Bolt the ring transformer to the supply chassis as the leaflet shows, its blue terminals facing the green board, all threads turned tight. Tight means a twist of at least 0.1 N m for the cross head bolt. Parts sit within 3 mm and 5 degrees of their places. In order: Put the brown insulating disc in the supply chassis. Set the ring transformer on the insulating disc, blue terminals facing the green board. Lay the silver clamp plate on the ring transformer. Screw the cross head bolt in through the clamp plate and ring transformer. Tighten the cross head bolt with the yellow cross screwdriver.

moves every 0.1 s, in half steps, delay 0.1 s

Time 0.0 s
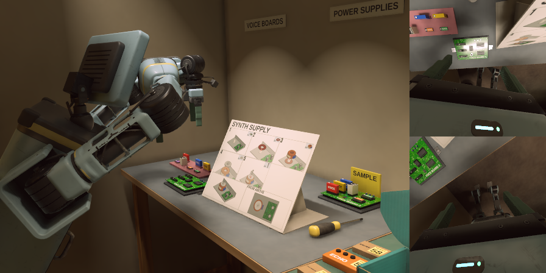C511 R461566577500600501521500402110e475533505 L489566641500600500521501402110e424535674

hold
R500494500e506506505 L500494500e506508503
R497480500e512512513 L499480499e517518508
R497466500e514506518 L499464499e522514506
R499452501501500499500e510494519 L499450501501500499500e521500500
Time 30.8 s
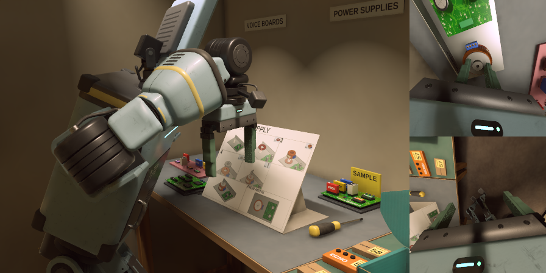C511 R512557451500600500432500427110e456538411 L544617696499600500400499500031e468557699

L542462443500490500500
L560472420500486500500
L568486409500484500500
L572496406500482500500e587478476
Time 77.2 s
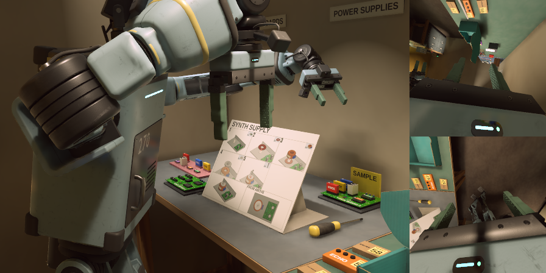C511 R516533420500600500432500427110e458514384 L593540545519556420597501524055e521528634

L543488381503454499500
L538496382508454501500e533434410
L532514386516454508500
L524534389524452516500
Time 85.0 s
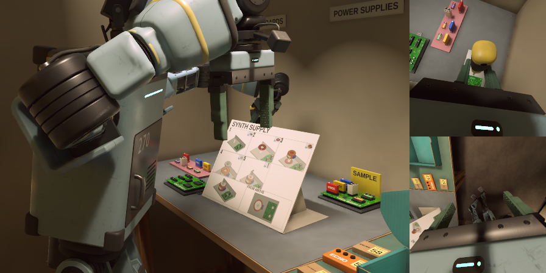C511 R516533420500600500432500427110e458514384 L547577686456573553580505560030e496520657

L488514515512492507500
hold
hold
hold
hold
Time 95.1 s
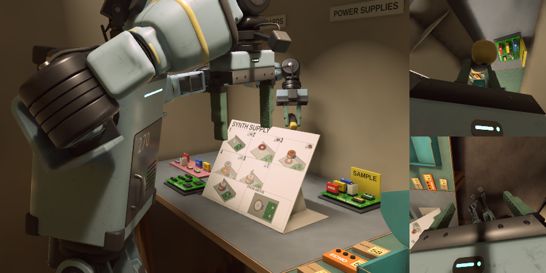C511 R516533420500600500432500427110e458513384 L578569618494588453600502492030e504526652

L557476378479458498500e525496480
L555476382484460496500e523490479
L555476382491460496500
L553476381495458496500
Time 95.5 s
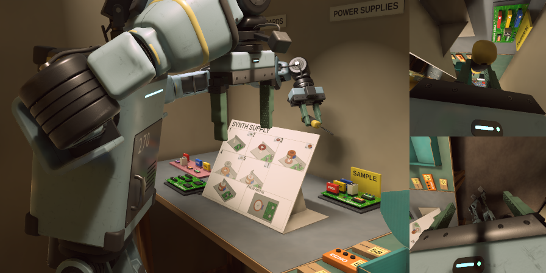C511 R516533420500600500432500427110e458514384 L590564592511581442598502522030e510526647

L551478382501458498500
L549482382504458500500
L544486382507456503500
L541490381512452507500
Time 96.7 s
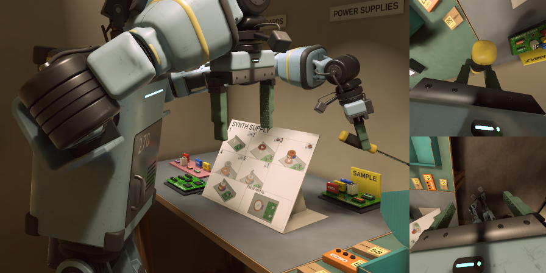C511 R516533420500600500432500427110e458514384 L605571523527596495515501599030e534513581

L453608483501434492500
L454612497504438484500
L452616513507446477500
L453616520512454470500
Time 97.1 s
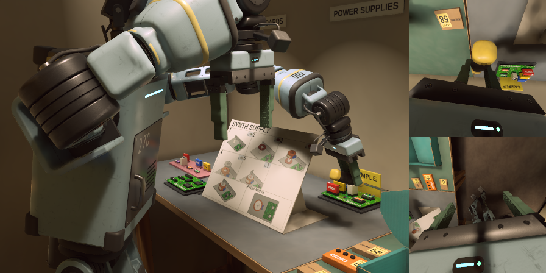C511 R516533420500600500432500427110e458514384 L596595521534593512467499595030e534519574

L458608524517464468500e497548469
L463602524519474469500e497574475
L476582518511490477500e498574493
L487562510506504485500e498558506
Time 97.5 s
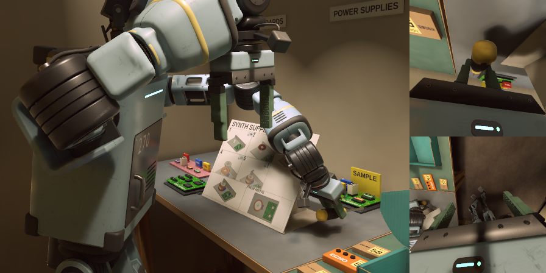C511 R516533420500600500432500427110e458514384 L587618525549581532447499585030e534530568

L498544506e497542503
L497538501
L501518498
hold
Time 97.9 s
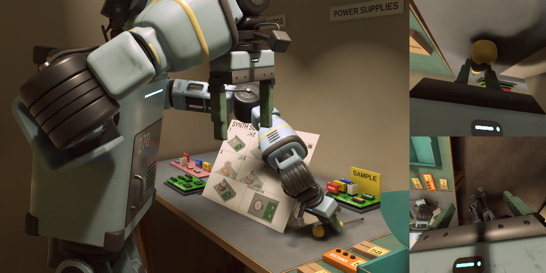C511 R516533420500600500432500427110e458514384 L586627526553578532449500586030e533540568

hold
hold
L499502502
L500506500
L500508500
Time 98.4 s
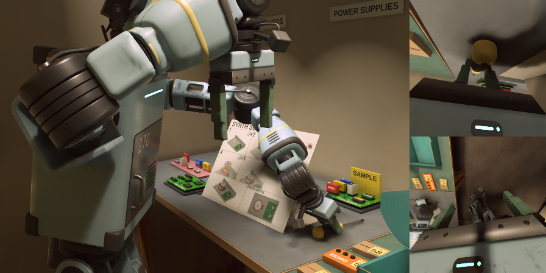C511 R516533420500600500432500427110e458514384 L586627526553578532449500586030e533541568

L500500500
L500498500
hold
hold
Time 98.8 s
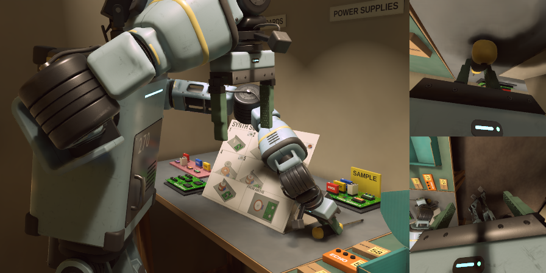C511 R516533420500600500432500427110e458514384 L586627526553578532449500586030e533541568

hold
hold
L500502500500500500522
hold
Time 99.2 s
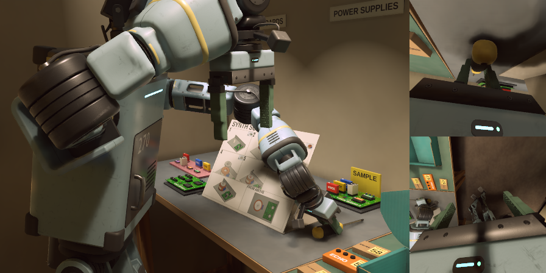C511 R516533420500600500432500427110e458514384 L586627526553578532449500586030e533541568

L500500500
hold
L500494500
L500474500
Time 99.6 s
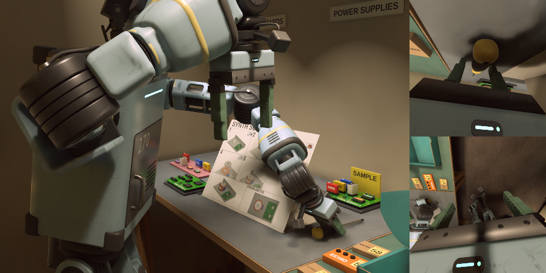C511 R516533420500600500432500427110e458514384 L586627526553579532449500586052e533541568

L501448498
L498426493
L497410486
L494402476502500501500
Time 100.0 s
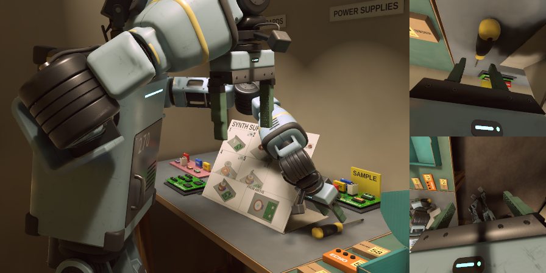C511 R516533420500600500432500427110e458514384 L586615525553578532449500586052e534534570

L494404467
L494426467
L496452477
L500478489
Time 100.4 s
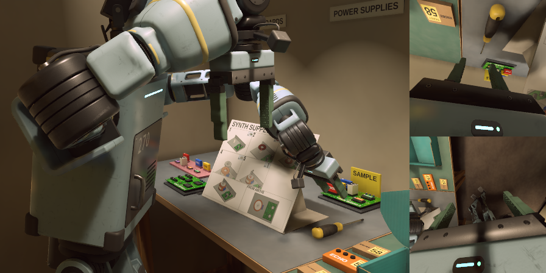C511 R516533420500600500432500427110e458514384 L585597519553578532449499586052e533524569

hold
L500500500
hold
hold
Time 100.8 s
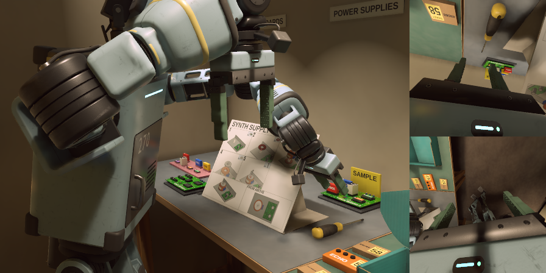C511 R516533420500600500432500427110e458514384 L585595518553578532449499586052e533522568

hold
hold
hold
hold
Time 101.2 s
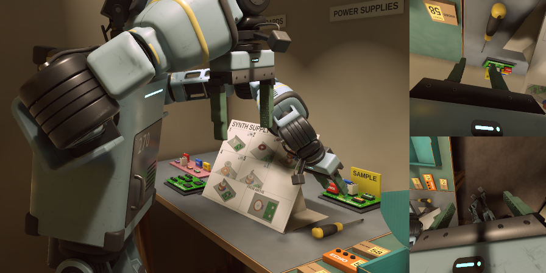C511 R516533420500600500432500427110e458514384 L585595518553578532449499586052e533522568

done
